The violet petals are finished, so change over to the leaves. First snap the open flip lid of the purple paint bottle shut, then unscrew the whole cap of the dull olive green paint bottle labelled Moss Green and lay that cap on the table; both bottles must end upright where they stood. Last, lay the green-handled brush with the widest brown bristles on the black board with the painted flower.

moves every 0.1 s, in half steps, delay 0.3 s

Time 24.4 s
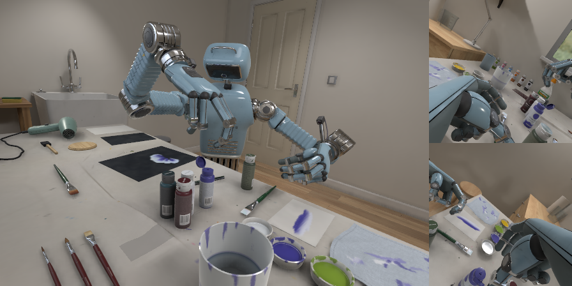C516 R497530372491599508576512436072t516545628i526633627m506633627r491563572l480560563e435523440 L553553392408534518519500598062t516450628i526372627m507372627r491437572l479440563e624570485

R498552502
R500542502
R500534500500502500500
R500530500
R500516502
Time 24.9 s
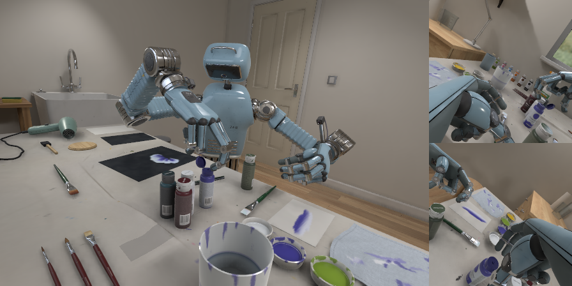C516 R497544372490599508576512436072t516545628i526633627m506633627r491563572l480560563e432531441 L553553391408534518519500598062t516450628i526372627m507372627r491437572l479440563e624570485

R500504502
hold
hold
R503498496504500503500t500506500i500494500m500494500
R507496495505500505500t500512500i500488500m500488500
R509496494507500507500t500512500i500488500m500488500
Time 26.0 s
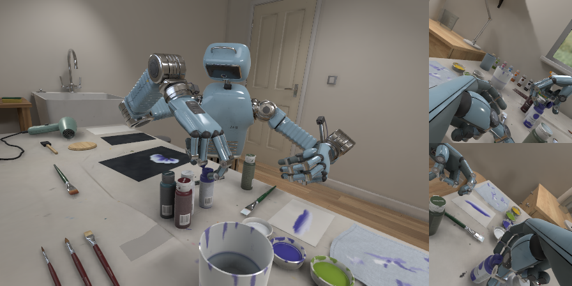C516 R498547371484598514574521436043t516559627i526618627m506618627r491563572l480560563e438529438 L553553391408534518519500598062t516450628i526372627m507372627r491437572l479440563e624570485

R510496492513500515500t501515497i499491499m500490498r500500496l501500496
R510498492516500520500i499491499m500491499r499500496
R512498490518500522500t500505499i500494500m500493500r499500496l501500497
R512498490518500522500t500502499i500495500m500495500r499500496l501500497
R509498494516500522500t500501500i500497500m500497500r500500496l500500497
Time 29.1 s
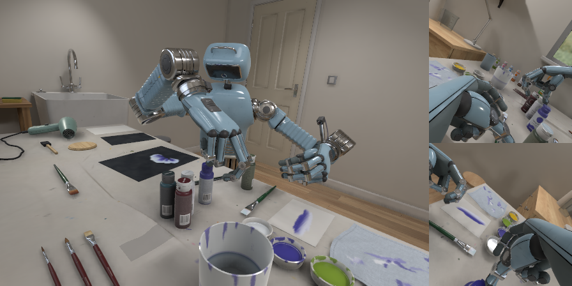C516 R507542364486598512573518434043t520559628i526619627m507619627r491563571l479561563e446524436 L553553391408534518519500598052t516446628i526377627m507377627r491437571l480440562e624570485

R522500533491558502500
R524500533492558500500
R524500533492558500500
R524500533491560502500
R524500533491560502500e562476486
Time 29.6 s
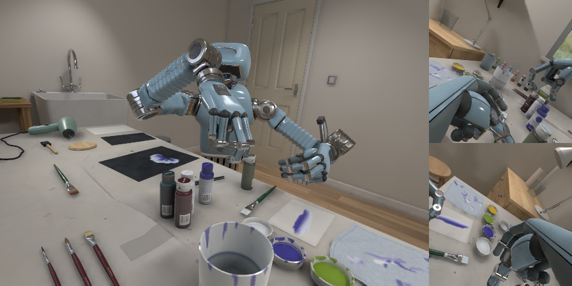C516 R511537372490599509537512408043t516559628i526619627m507619627r491563571l479561563e445522436 L553553392408534518519500598054t516446628i526376627m507376627r491437572l479440563e624570485

R525500536493558503500e565456491 L496502501
R523500535493558503500e568440497 L481510504
R524498533493560503500e577434503 L464518509
R524500533494560501500e581422512 L451524509
R524500533491560502500e587410526 L449526510
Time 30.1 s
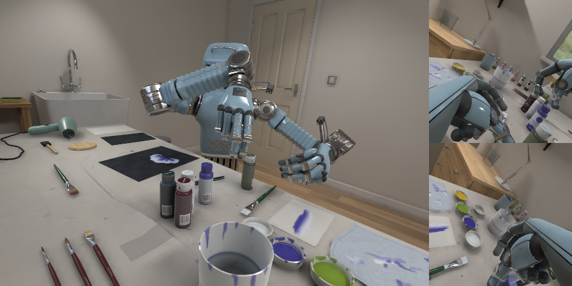C516 R518537381494600505481504402043t516559628i526619627m507619627r491563571l479561563e460513434 L552553392408534518519500598054t516446628i526376627m507376627r491437572l479440563e624570486

R522498535491560502500e595412535 L451518511
R522496535492558500500e602430543 L455512511500502500500
R522498533492558500500e605452546 L458508508
R521500529491554502500e606468550 L462506507500500500500
R518498524493542503500e585484544 L466502507
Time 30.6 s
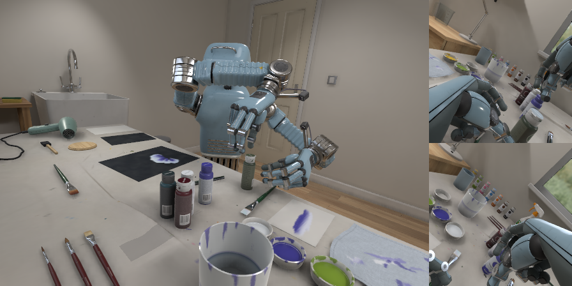C516 R525538390494600501431496428043t516559628i526619627m507619627r491563571l479561563e485492441 L539559394408534518519500598054t516446628i526376627m507376627r491437572l479440563e620574485

R513496519496528501500e555496531 L470498508
R504500509498514500500e530500514 L481502504
hold
R500498502
hold
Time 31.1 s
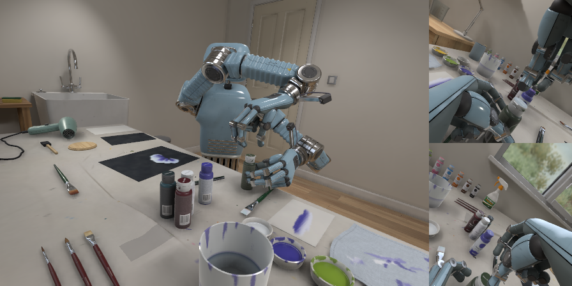C516 R529538396492600497408492461043t516559628i526619627m507619627r491563571l479561563e504487451 L530560396408534519520500598054t516446628i526376627m507376627r491437572l479440563e618576482

R500504500 Lt500496499i500505500m500505500
R500520502e502502500
R500538502e506504501 Lt500495500i500505500m500505500
R500540502e507508497 Lt500495499i500505500m500505500
R498534502 Lt500495499i500505500m500505500
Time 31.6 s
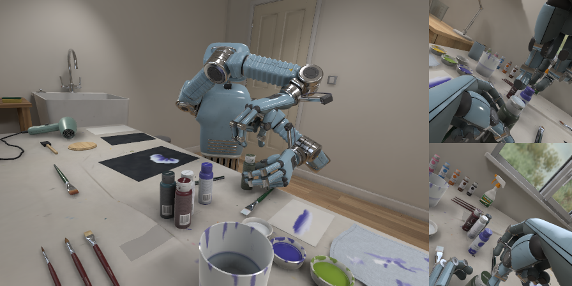C516 R529538396492600497408492461043t516559628i526619627m507619627r491563571l479561563e505488451 L530560396408534519520500598049t516444628i526378627m507378627r491437572l479440563e618576482

R498530502 Li500505500m500505500
R500526500 Lt500495499i500505500m500505500
R500514500 Lt499500500i500505500m501500500
Lt500494499i499503499m500503499r500500498l501500498
R500500502 Lt501487498i499507499m500508498r500500496l501500496
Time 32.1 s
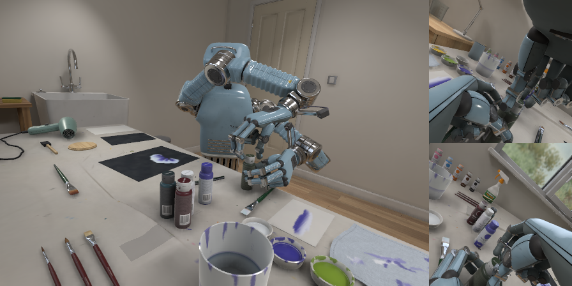C516 R529548396492600497408492461043t516559628i526619627m507619627r491563571l479561563e505490450 L530560396408534519520500598034t517436627i526386627m507385627r491437572l479440563e618576482

Lt501480497i498510498m499512497
Rt500504499i500495500m500495500 Li499511498r499500496l501500496
Lt501482496i499514498m499514497r499500496l501500496
Rt500504499i500495500m500495500
Rt500505499i500495500m500495500 Lr500500496l501500497
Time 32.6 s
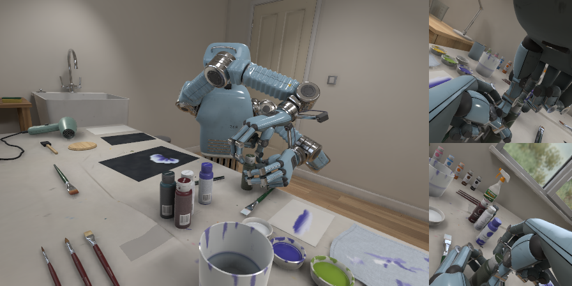C516 R529549396492600497408492461043t516559628i526619627m507619627r491563571l479561563e505491449 L530560396408534518520500598028t516430627i525387627m507386627r491438568l479440559e618576482

Rt500505499i500495500m500495500 Lr500500496l500500497
Rt500503501i500500499m500495500
Rt500499500i500501500m500495500 Lr499500497l500500497
Rt500498500m500495500
Rt500501500m499500500 Lr499499498l500499498
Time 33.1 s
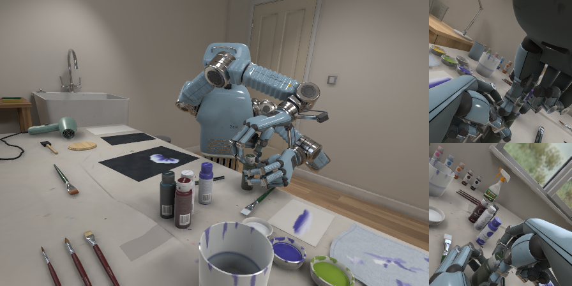C516 R529549396492600497408492461028t516567626i526612628m507610627r491563571l479561563e505491449 L530560396408534518520500598027t516430626i526387628m506386627r491438562l479439554e618576482

Rt500508500i500497500m500499500r500500499l501500499
R500500500500496500500r500500497l501500498
R498500498500478500500m500498500l501500497 Lt502484496r500498499l501499499
R498500498500460500500t500503500i499497499m500497499r500500497l501500497
R498500500500452500500t501503500i499496499r500500497l501500497
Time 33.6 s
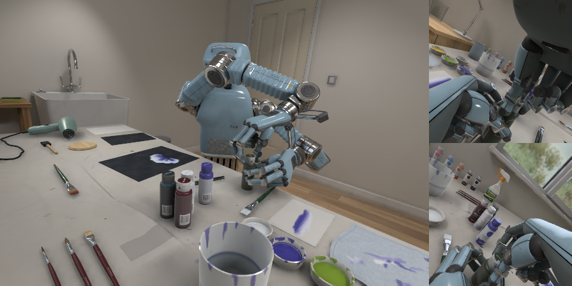C516 R529549396492600497408492461024t516570627i526613628m507607627r491563571l479561562e505490449 L530560396408534518520500598027t516430626i526387628m506386627r490438559l478438552e618576482

R500500502500448500500t501503500m500497499e444454507 Li498514497r499498499
R500500502500448498500t500504500i500496500m500498500
R500500500500450498500m500498500r499501498l500500499
R500500500500450500500t499504498i500495499m500498500
R500500502500452500500t500510496i499489499m500493500l501500499
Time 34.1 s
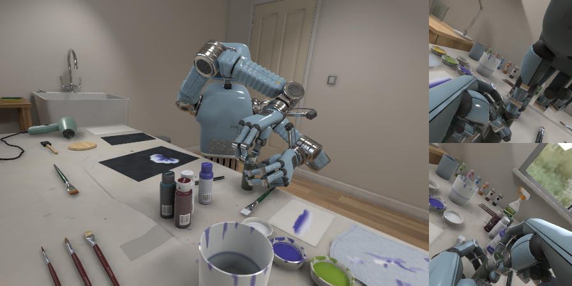C516 R529549396494600494432491428019t517573628i525612627m507605626r491563567l480561558e490479450 L530560396408534518519500598027t516430626i526387628m506386628r490436558l478437551e618576482

R500502502500470500500i499488499r500500499l501500499e463488503
Ri499488498m500494500r500500499l501500498
Rt501509497r500500498
Rt502509497i498488498
Rt502507498i499491499m500498500 Lt502487498i499510498m500510497
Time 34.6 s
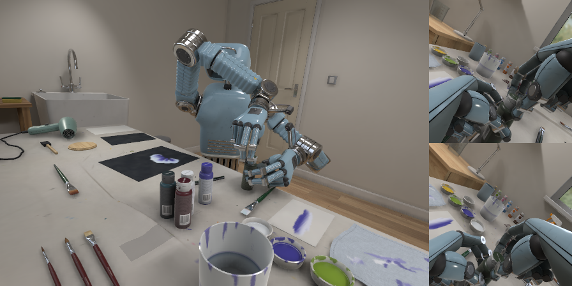C516 R528549396496600492462491408013t515576627i526611628m507600626r491563565l479561557e478474451 L530560396408534518519500598027t516431626i526387627m506387628r490435558l478437551e618576482

Rt501502499i500497499m500500501r500500501 Lt501496499i500503499m500504499
Rt500499500i500501500m500502500l500500501 Lt500501500i500499500m500499500l500500501
Rt500495500i500503500m500504500 Lt500503500i500497500m500497500l500500501
Rt500496502i500505500m500506500 Lt500504500i500495500m500495500l501500500
Rt501480500i500516500m500517502r500500503l501500502 Lt500508501i500495500m500495500r501503504l502502504
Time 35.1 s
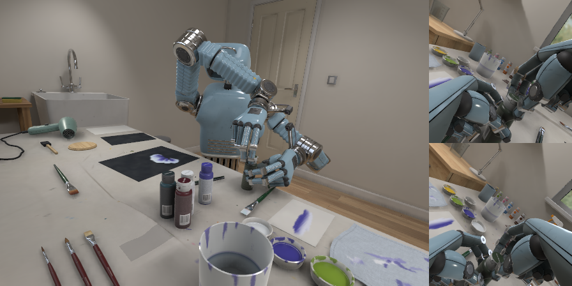C516 R529549396496600492463491408014t515575627i526611628m506599626r491562564l479561556e478474451 L530560396408534518519500598030t516432626i526386627m507385628r490435558l478437551e618576482

Rt502488501i499517499m500521502 Lt501509501i499496500m500496500r500501504l501501503
Rt502493499i499508499m500523500r500499504l501500502 Li500499500r500501509l501501507
Rt500493500i499496499m500507499r499500503l500500502 Lt500502500i500501500m500502500r500500507
Ri500492500m500499500r499500503l500500502 Lr500500504l501499504
Rt500500498m500495500l501500502 Lt500499500r500500503l501500502
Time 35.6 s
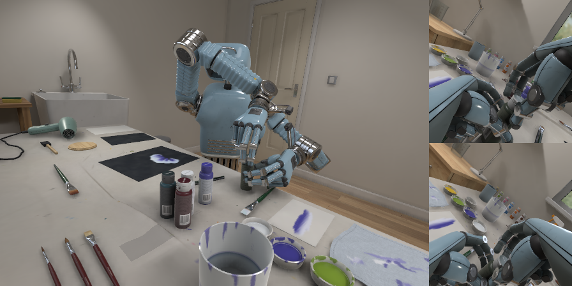C516 R529550396496600492463491408050t516559629i526629627m506622627r491562567l479561559e478475451 L530560396408534519520500598045t516441627i525380627m507379628r490437563l478439556e618576482

Rm500497500r500501502l501500502 Lr500500503l501500502
Ri500499500
Rl501500501 Lr500500503l501500502
R500498500500494500500
R498498498500462500500t500499500
